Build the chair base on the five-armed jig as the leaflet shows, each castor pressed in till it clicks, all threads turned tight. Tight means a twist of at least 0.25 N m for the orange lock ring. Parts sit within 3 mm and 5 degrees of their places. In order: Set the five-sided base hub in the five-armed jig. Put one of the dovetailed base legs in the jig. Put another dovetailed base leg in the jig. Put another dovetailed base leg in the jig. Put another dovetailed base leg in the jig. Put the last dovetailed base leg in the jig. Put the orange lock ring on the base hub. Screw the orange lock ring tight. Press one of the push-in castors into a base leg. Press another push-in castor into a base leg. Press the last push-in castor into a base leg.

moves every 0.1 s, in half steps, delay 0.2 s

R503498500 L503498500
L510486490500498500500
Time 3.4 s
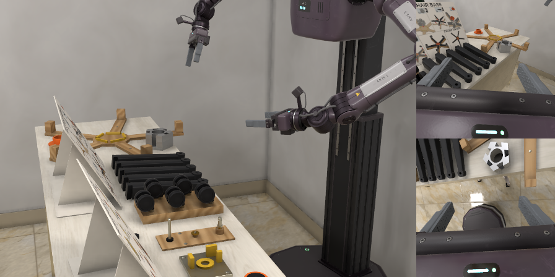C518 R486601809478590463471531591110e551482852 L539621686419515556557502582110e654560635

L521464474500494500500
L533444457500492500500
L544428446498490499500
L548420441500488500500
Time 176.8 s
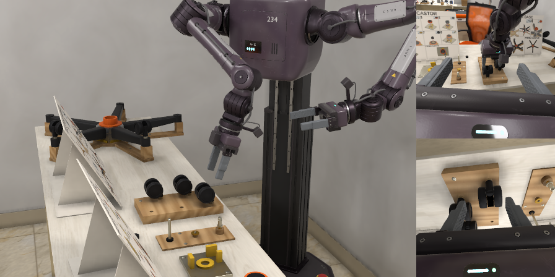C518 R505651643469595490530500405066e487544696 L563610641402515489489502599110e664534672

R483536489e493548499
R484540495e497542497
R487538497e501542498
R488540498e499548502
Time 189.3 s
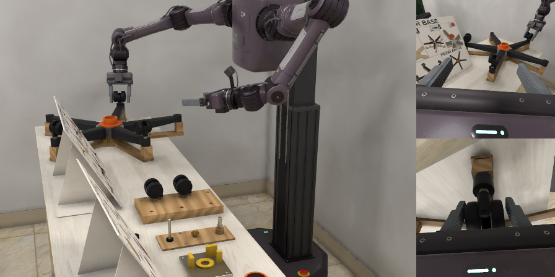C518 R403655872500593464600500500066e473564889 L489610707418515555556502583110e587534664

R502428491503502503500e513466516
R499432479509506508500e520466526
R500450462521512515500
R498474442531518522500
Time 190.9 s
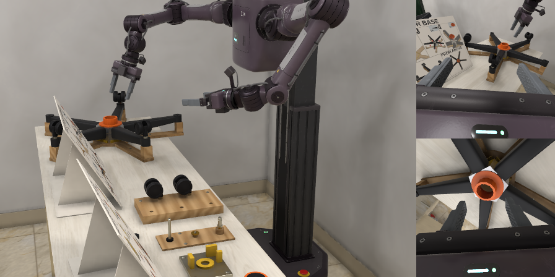C518 R415634806469594491586524455066e465559878 L489610707418515555556502583110e587534664

R523500456493508496500e484494472
R514500480
hold
hold
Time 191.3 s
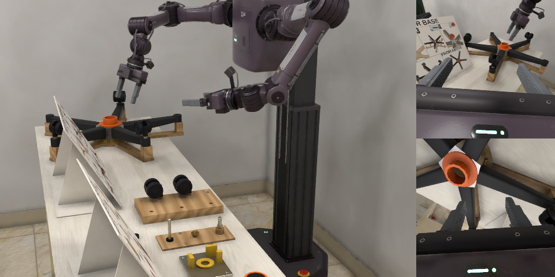C518 R421634794470595488583519447066e462559873 L490610707418515555556502583110e587534665

hold
hold
hold
R500500503
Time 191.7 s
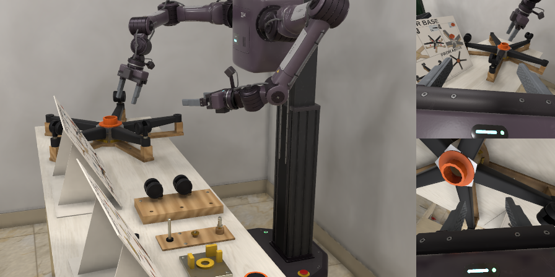C518 R421634793470595487583519447066e461558872 L490610707418515555556502583110e587534665

R499500504
hold
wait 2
B500502499
B499507498
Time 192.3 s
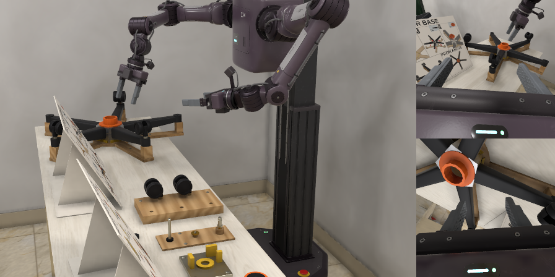C518 R421634794470595487583519447066e461558872 L489610707418515555556502583110e587534665

B497514496
B496521493
B495528491
B494535489
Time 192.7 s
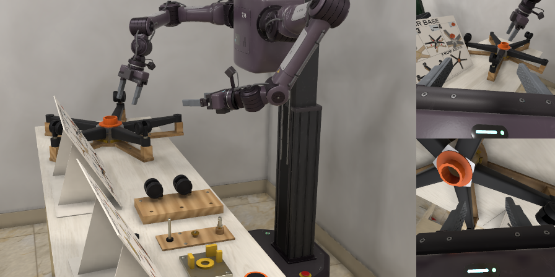C518 R423634792471595487582518446066e463558870 L490610704418515556557502582110e588534662

B493541488
B492545486
B491549484
B490553483
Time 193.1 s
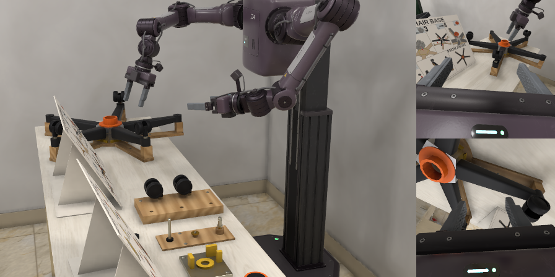C518 R432634780470595489580519443066e476558856 L496610690421515559560502580110e591534643

B490557482
R503498500 B490560481
B490562481
B489563481
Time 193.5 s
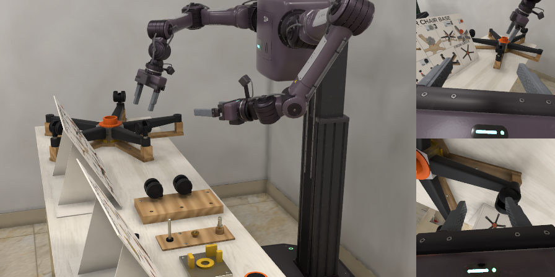C518 R442634767469595490577519439066e488558844 L501610674424515563564502577110e594534625

B489563480
B490562480
B490560481
B490558482
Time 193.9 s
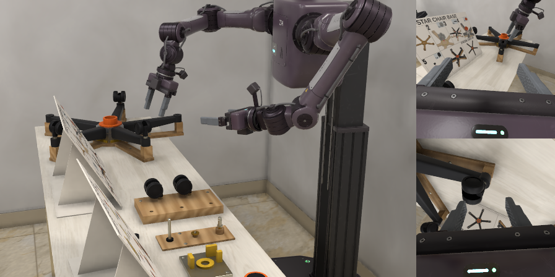C518 R454634749469595492573519435066e504558823 L507610652428514568568502573110e597534598

B490556482
B491552483
B492548485
B492543487
